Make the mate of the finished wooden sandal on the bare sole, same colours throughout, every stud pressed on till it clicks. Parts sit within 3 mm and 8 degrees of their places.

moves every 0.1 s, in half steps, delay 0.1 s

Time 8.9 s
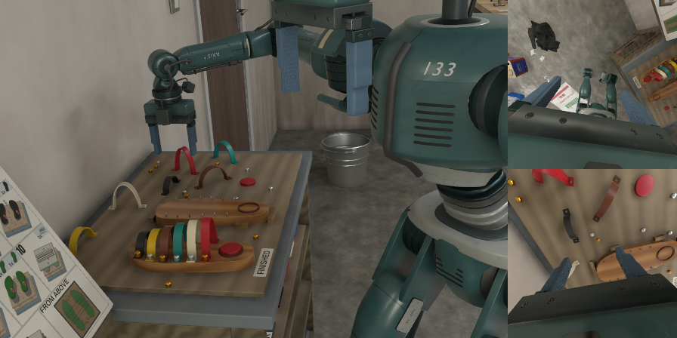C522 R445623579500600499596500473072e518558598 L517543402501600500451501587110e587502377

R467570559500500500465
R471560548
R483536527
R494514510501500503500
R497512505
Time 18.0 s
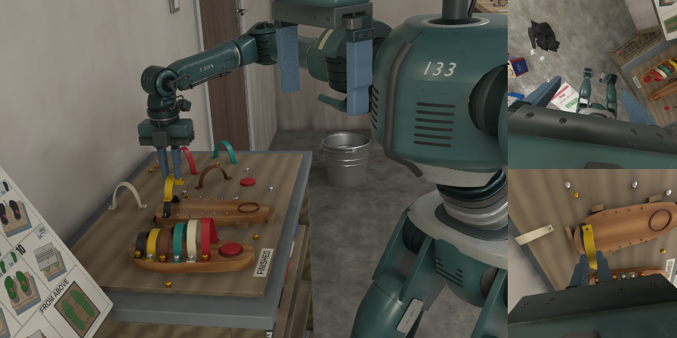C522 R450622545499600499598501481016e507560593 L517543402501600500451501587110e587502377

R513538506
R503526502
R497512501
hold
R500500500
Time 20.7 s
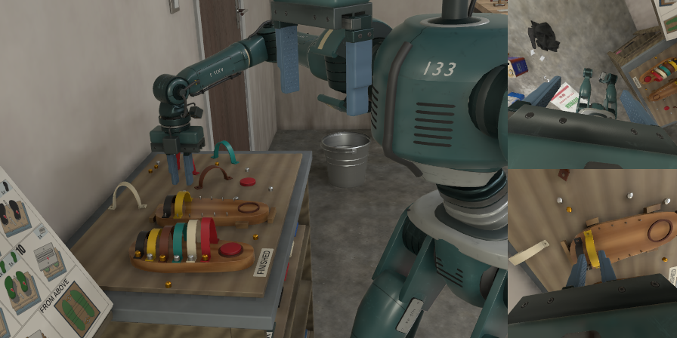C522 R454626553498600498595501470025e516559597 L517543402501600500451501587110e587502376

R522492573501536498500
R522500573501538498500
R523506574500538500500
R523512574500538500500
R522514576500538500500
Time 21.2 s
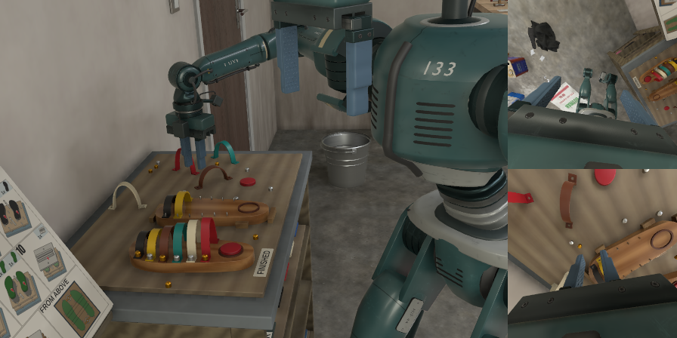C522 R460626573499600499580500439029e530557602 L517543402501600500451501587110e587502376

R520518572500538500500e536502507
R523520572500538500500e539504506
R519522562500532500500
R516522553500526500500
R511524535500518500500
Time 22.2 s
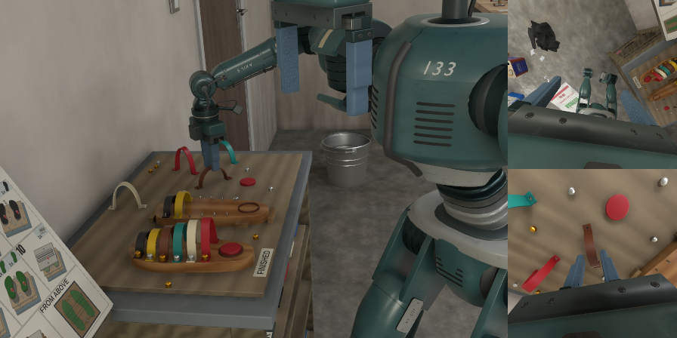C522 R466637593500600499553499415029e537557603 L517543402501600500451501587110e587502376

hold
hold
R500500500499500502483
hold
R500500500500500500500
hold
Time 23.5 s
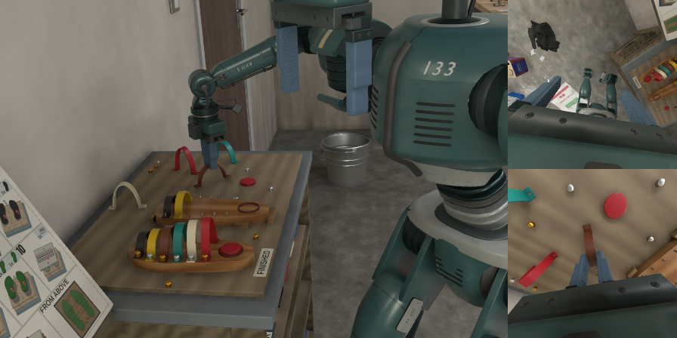C522 R465635591499600499557499418016e537557603 L517543402501600500451501587110e587502376

R490452434500468500500e487504499
R489454431500466500500
R488456430500464500500
R489460431500464500500
R490466430498464499500
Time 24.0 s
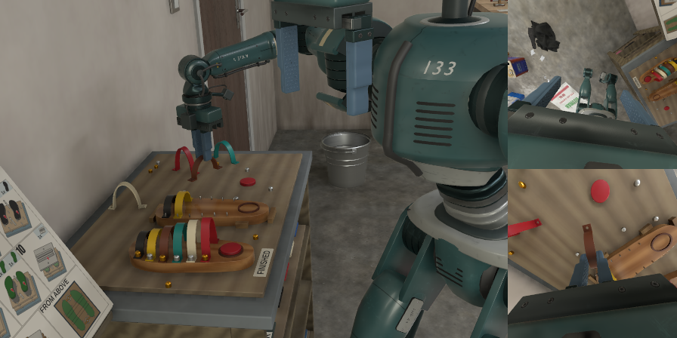C522 R463622574499600499578500437016e534557602 L517543402501600500451501587110e587502376

R489472431498466499500
R488480430500466500500
R489490431500466500500
R491508437500468500500
R492526445500472500500
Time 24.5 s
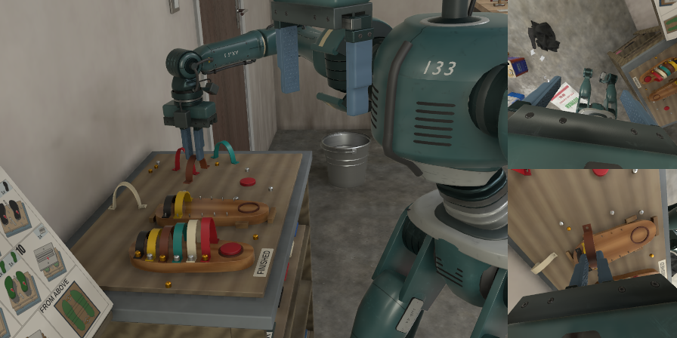C522 R460616555499600499594500466016e523558600 L517543402501600500451501587110e587502376

R493544460498480499500
R496552476498488499500
R497544491499494502500
R499528497
R500514500
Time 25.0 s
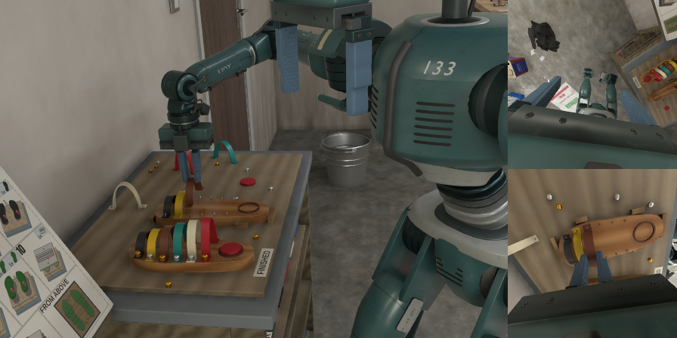C522 R459627546500600498598500482016e515558597 L517543402501600500451501587110e587502376

hold
hold
hold
R500502500
R500506500
R500510500
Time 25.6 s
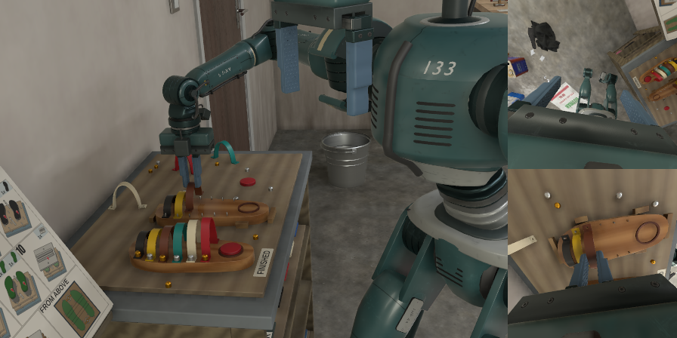C522 R459628546499600498598500482016e515558597 L517543402501600500451501587110e587502376

R500508500502500501500
R500508500
R500510500
R500510500
R500510500
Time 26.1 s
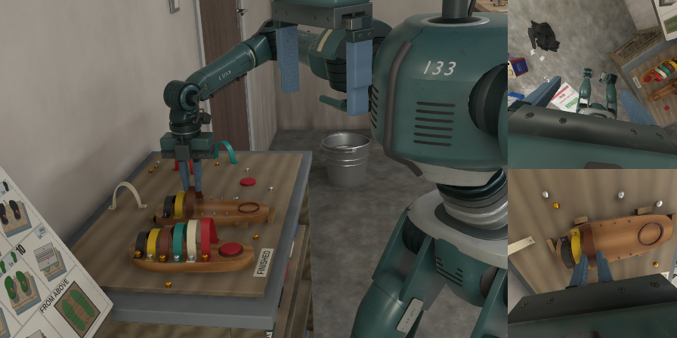C522 R459631546499600499598501482016e514558597 L517543402501600500451501587110e587502376

hold
hold
hold
R500500500500500500510
R500500500500500500507
hold
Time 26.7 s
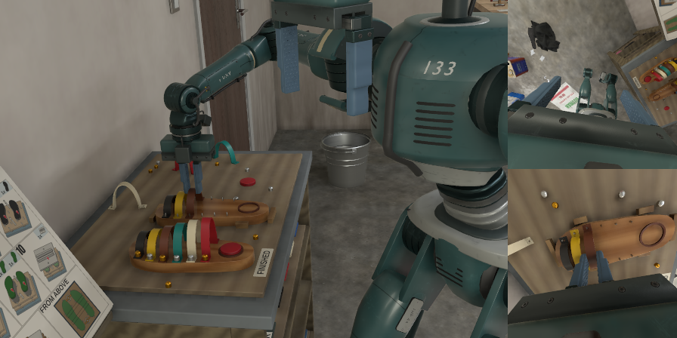C522 R459632546499600499598501482022e514558597 L517543402501600500451501587110e587502376

hold
R501492503
R500478507500498500500e507506504
R503468528500490500500
R508468558501480498500
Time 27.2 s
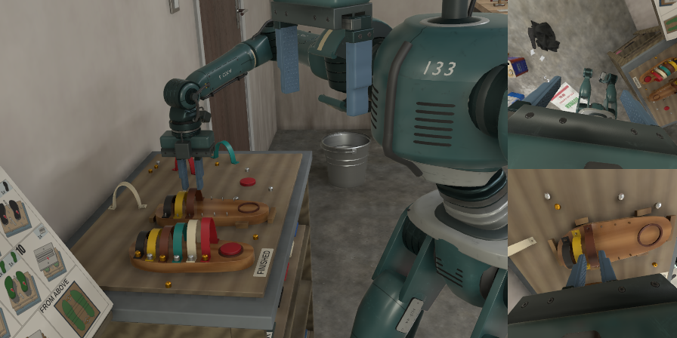C522 R459628549499600499599501485023e517559598 L517543402501600500451501587110e587502376

R514476582501474498506
R516486598500468500500
R517494606500464500500e564494515
R518498609499462497500e559498512
R516500608499462497500e550500508
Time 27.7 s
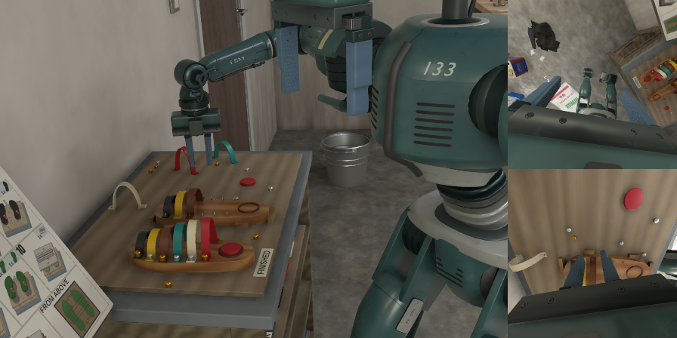C522 R463624571499600499599501510029e530557602 L517543402501600500451501587110e587502376

R518500609500464500500
R517502606500464500500
R518504609501462498500
R516506605500462500500
R516508605500462500500e516508501
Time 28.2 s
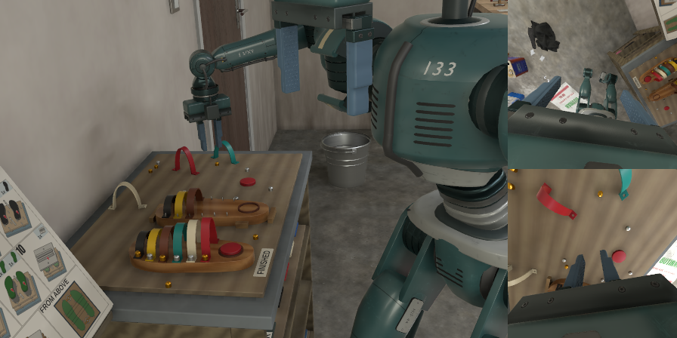C522 R467625600500600499590501543029e541556603 L517543402501600500451501587110e587502376

R516510605500464500500
R516512605500464500500
R515516595500466500500
R511518579502470501500
R507520556502478501500
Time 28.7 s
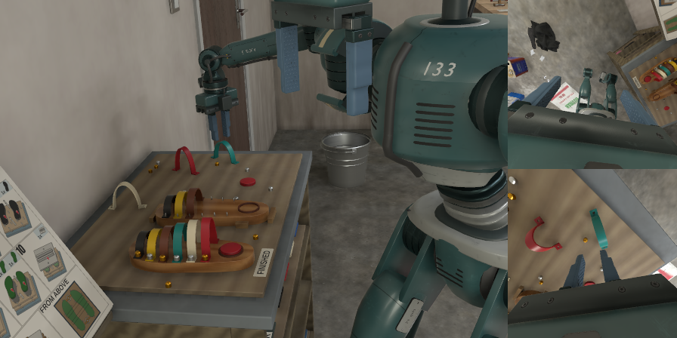C522 R471629629499600499571501570029e540558603 L517543402501600500451501587110e587502377

R503524533502488501500
R499526513500494500500
R497526505
R497518501e497510501
hold
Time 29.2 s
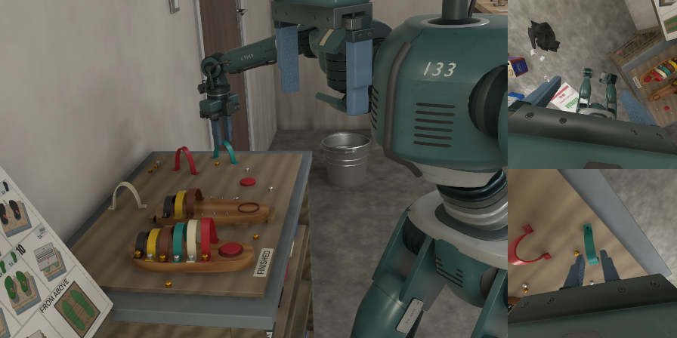C522 R471635634499600499566502575029e537560603 L517543402501600500451501587110e587502377

R500502500
R500500500
hold
R500500500502500501483
R500500500
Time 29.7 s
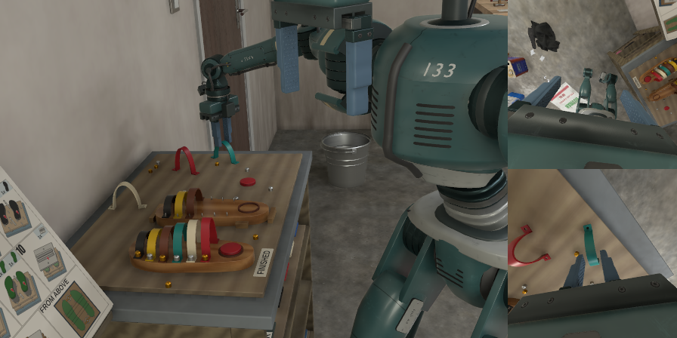C522 R471635633499600499567501575027e538561603 L517543402501600500451501587110e587502377

hold
hold
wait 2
R500492496500502500495
R500476488498504499500
R499464468498512499500
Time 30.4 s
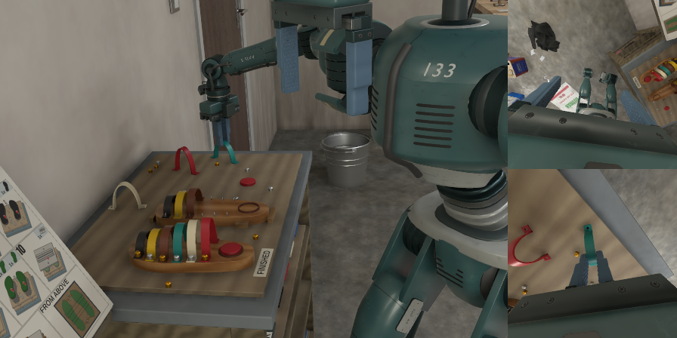C522 R471634633499600500567501574016e539560603 L517543402501600500451501587110e587503377

R498456440500520500500
R495456419500528500500e531484501
R495456409500532500500e523490501
R492460402500532500500e514488500
R493464403500532500500e507492500
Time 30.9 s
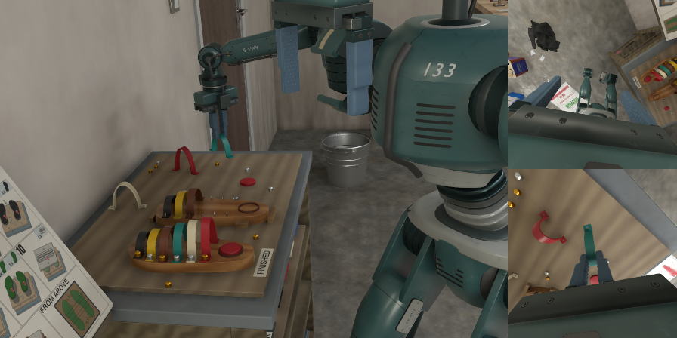C522 R470624616499600499580501560016e544556603 L517543402501600500451501587110e587502377

R493466400498534499500
R491468399500536500500
R492472397500536500500
R492474397500534500500
R492478397498534499500e469504499
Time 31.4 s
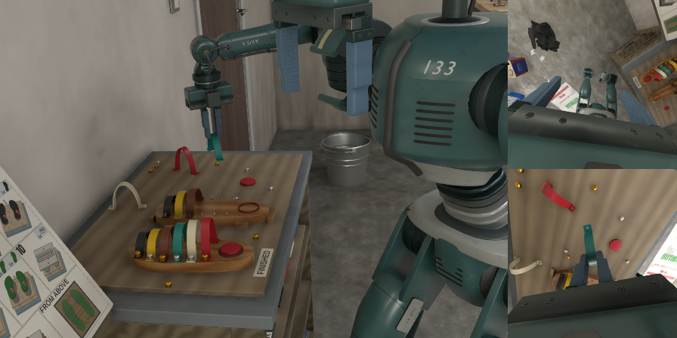C522 R468615590499600500595501532016e543554603 L517543402501600500451501587110e587502376

R492484397498536499500e459508497
R492490395499536502500e451510495
R492498395499536502500
R490512396499534502500
R492532409498532499500
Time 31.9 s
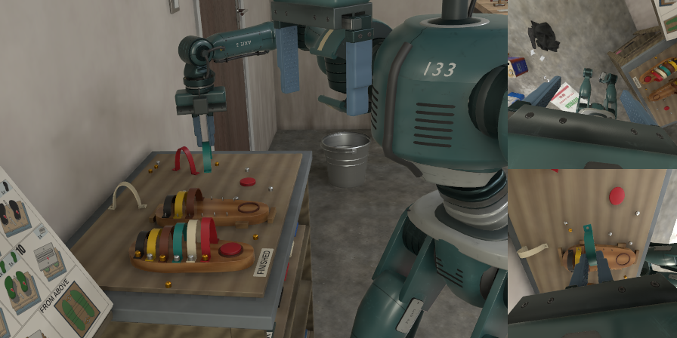C522 R467611559499600499600501498016e528555601 L517543402501600500451501587110e587502377

R493548429498524499500
R496558455499516502500
R501552477499508502500
R502538489
R500520496
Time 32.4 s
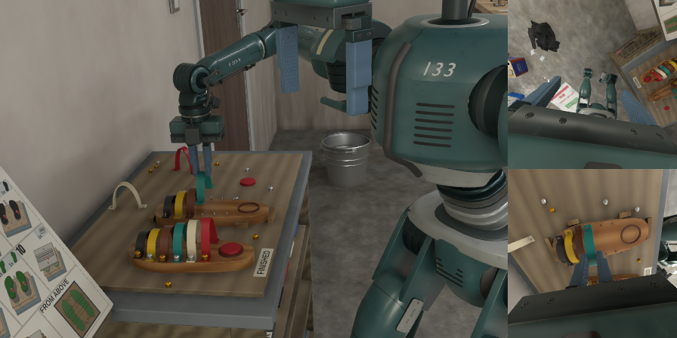C522 R466624545500600499598500482016e519556598 L517543402501600500451501587110e587502377

R500508500
hold
hold
hold
R500504500498500499500
